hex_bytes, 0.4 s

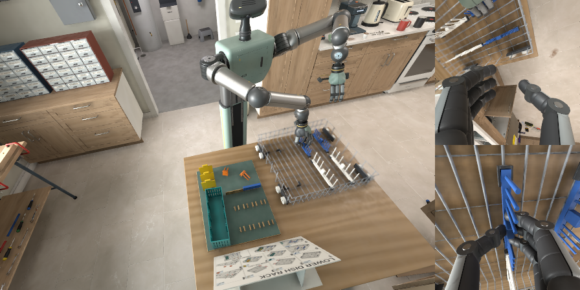R 453 966 814, 22 96 -16, 95 -17 28, 5, tips 0 -9 143, 23 5 146, 0 14 146, -23 8 146. L 603 713 934, 13 96 -25, 25 21 94, 35, tips 0 27 145, 23 -26 146, 0 -26 146, -23 -26 147. Base. Camera 1014, -7 75 66, 100 10 0

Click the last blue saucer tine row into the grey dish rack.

7CE825748800800800FFF8008008008008008008008008008008008007F57FA80B800800800B73800800800800800800800800800800800800800800800
